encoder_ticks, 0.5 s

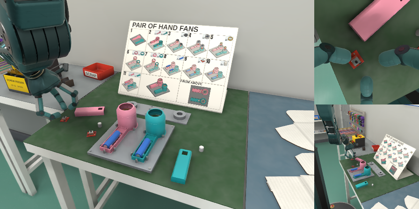R joints -89 16 63 -28 -56 -161, 173 382 33, 27 -27 -93, -30 -94 18, 40, tips 0 -32 138, 23 13 136, -23 13 136. Torso joints 808. Base. Camera -22 -266 422, 59 62 -51, 72 -69 0
1040,2228,2766,1729,1411,213,40,0,-32,138,23,13,136,-23,13,136,808,0,0,2048

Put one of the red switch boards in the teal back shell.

1042,2252,2677,1704,1462,267,25,0,-23,136,18,10,136,-18,10,136,808,0,0,2048
